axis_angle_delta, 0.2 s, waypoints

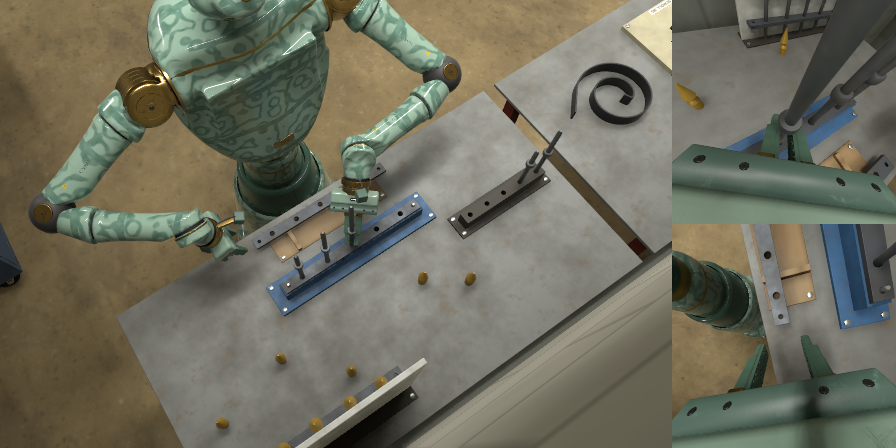R 299 -238 89, 0 34 -94, 100 0 0, 47. L 460 -2 107, 59 -50 -63, -64 -77 0, 11. Base. Camera 868 -253 1394, -33 17 -93, 55 83 -4

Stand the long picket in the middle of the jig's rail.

right position: 0.0 0.0 0.0
left position: 0.0 0.0 0.1; gripper: 3.4
